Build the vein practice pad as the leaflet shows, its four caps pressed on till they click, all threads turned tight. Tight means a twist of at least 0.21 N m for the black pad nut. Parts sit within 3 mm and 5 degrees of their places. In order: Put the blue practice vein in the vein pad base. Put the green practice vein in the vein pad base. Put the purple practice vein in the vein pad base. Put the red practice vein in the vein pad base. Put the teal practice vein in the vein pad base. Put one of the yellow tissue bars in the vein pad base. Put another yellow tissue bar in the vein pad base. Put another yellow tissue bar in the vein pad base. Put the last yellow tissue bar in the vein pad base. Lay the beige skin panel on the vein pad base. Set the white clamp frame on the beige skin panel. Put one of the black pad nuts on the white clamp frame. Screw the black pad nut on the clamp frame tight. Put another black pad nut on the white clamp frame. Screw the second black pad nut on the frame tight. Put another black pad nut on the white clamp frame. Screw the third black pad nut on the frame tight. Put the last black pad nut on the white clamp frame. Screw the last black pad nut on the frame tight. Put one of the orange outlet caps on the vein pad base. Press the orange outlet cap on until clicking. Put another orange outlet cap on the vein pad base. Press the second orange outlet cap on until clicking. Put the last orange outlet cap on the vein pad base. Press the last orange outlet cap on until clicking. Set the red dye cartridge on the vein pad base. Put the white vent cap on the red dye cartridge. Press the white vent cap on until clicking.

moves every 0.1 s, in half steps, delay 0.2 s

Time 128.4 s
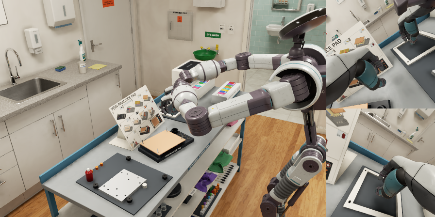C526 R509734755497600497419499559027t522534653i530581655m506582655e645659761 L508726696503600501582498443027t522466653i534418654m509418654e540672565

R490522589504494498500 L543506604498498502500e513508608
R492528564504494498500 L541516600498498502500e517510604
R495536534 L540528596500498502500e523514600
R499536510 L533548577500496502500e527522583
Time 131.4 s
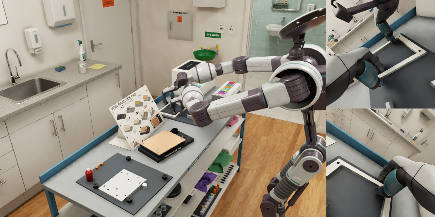C526 R505746780500600501415499552020t522538653i530578655m506578655e639664756 L523749735501600498585499448020t522462654i534422654m509421654e550684606

Rt500504500i500492499m500494500 Lt500495500i500505500m500504500
Rt500499500i500499500m500497500 Lt500495500i500501500m500504500
Rt500506498i500496498m500498498 Lt500499499i500499500m500505500
Rt501513496i500492497m500497498 Lt500495498i500502499m500501499
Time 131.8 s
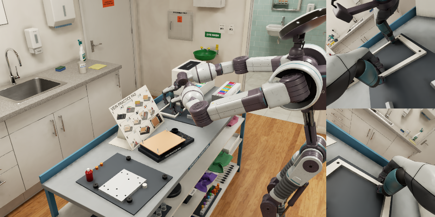C526 R505746780500600501415499552011t522541654i530572655m506573655e640664756 L523749735501600498585499448012t522458654i534426655m509425654e550684606

Rt501518494i500489496m500496497 Lt501488496i499506498m500503498
Lt501482495i499508498m500505497
Rm500495498 Lt501482495i499508498m499507497
Ri499489496
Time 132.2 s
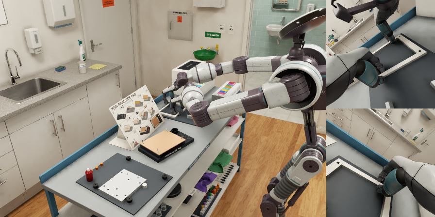C526 R505747780500600501415499552009t522542653i530571655m506572654e639664756 L523749735501600498585499448010t522457653i534427654m509426654e550685606

hold
Li498508497m500507497
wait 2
R500490500 L500488500e494488499
R500474498 L500474500
R500456496500502500500 L500456496
R503444490 L501446490500502500500
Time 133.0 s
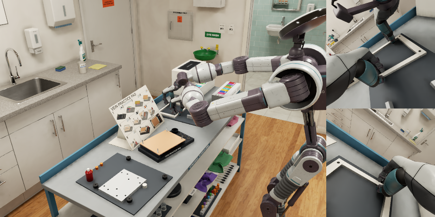C526 R505746780500600501415499552009t522542653i530571655m505572654e640664756 L523748735501600498585499448009t521456653i533427654m509427654e549684606

R508436483500504500500 L504434480500504500500
R510426475 L504426472500504500500e479466468
R513422467498504500500 L507422466500504500500e477464462
R513420465498504500500 L505422462500504500500e477464460
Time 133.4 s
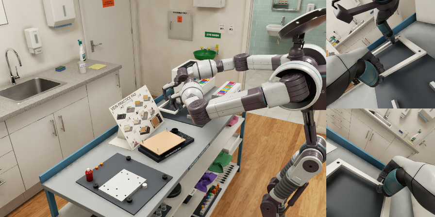C526 R506736779500600501416499554009t521542653i530571655m505572654e642659759 L523738733500600498585499447009t521456653i533427655m509426654e547680604

R513422461 L510424459500504500500e479466460
R514424459500504498500 L510424457500504500500e480466458
R514424455 L508424453500504500500e480466456
R517432447498504498500 L511434447498504498500
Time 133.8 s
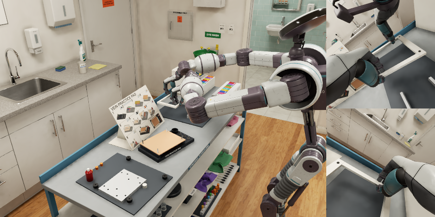C526 R508721772499600501417499556009t521542653i530571655m505572654e646651763 L525723726500600499583500445009t521456653i533427655m509426654e542673596

R518456435 L512456433498504498500
R519478423500504500500 L513476423
R518500413500504498500 L512498413498504498500
R514504413 L508506410500504498500t503484495i499509497e498498409
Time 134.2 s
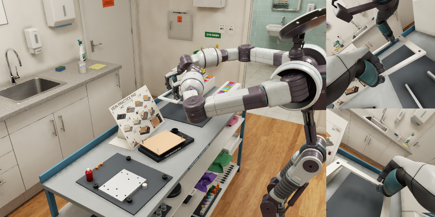C526 R511708763499600501418499558009t521542653i530571655m505572654e649645766 L527711717500600499582500443009t521456653i533427654m509427654e539667585

R510504413498502498500 L504506410500504500500e500494408
R508508412500504498500 L502510410500504500500e504496408
R508512412500504498500 L502512412498504500500e508498408
R504508412500504500500 L498510411498504498500e510494407
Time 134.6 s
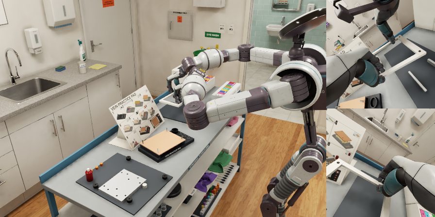C526 R515708744499600501420499560009t521542653i530571655m505572654e647645765 L529709698500600499580500441009t522456653i534427655m509427654e538667567

R502506412498504500500 L494506411500504498500e514490407
R502512412 L494512409500504498500e518490405
R498510411500502498500 L492510411500504500500
R494508413500504498500 L488508413500504500500
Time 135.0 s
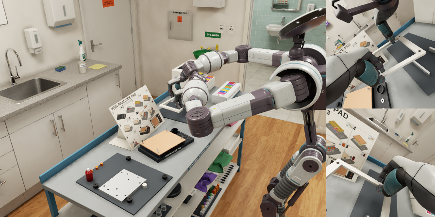C526 R516710727499600501422499562009t521542653i530571655m505572654e642646761 L529711680500600499579500438009t522456653i534427654m509427654e540666548

R492510413500504498500 L484510410498504500500
R488510413500504500500 L482510412498504500500
R483508414500504500500 L477508414500504500500e534472413
R481510414 L475510414500504498500
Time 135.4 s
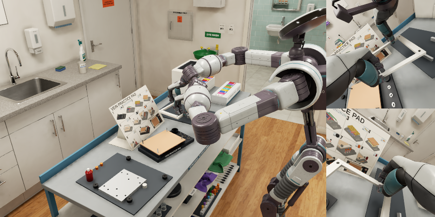C526 R515711711500600501423499564009t521542653i530571655m505572654e634647755 L527713664500600499577500436009t522456653i534427655m509427654e545664530

R477508416500504498500 L469508415500504500500
R473510417 L467510417500504500500
R469510419500504500500 L463510418500504500500
R467510421500504500500e449516437 L459510418
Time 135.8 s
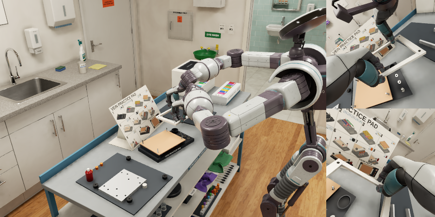C526 R512714692500600501425499566009t521542653i530571655m505572654e624649745 L522715645500600499575499434009t522456653i534427654m509427654e552659512

R465508423500504500500 L455508422500504500500
R460508424500504500500 L453508424500504500500
R456508426 L450508425500504500500
R454512428500504500500 L448510425
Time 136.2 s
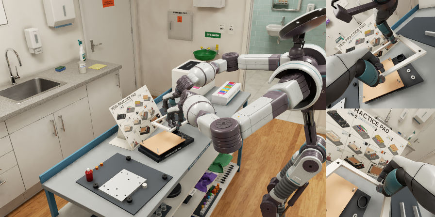C526 R505716676500600501427500568009t521542653i530571655m505572654e613652732 L514717628500600499573499432009t522456653i534427654m509427654e560654499

R456518432t503516495 L450516429500504500500e527478466
R457520436500504500500 L451520436e523478472
R466530449500504502500 L459530446500504500500
R475536462500504502500 L469536461
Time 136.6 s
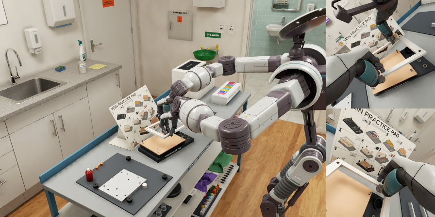C526 R497718663501600501429500570009t521542653i530571655m505572654e604653717 L505719615500600499572499431009t522456653i534427654m509427654e567649491

R488538481 L484538479500502500500
R497532494 L493532493
R500518500 L498518500500502502500
R502508500
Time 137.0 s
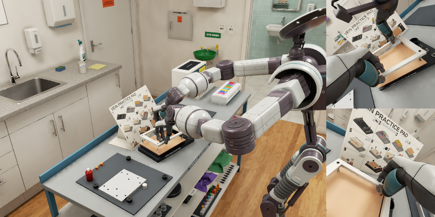C526 R490725653501600501430500572009t522542653i530571655m505572654e599656706 L497726605500600499570499429009t522456653i534427655m509427654e569648488

R500500500 L502500500
hold
hold
hold
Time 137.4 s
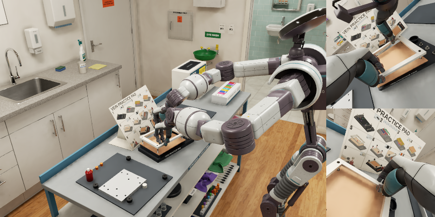C526 R490727653500600501430499572009t522542653i530571655m505572654e599658705 L497729605500600499569499428009t522456653i534427655m509427654e569649488

hold
R502500500 L500500500
R502502500500502498500 L500502500500500498500
R500506500 L500506500
R500510500 L500510500
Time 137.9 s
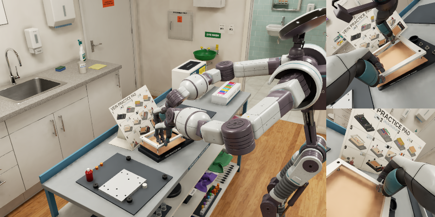C526 R490727653500600501430499572009t522542653i530571655m505572654e599658705 L497729605500600499570499428009t522456653i534427655m509427654e569649488

R500512500 L500512500
R500512500 L500510500
R500510500 L500508500
R500508500 L500508500
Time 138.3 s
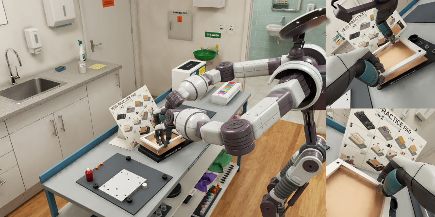C526 R490729653501600501431500572009t522542653i530571655m505572654e599659705 L497731605501600499569499428009t522456653i534427654m509427654e568650489

R500506500 L500506500
hold
hold
Rt501516495m501494497 L500500500
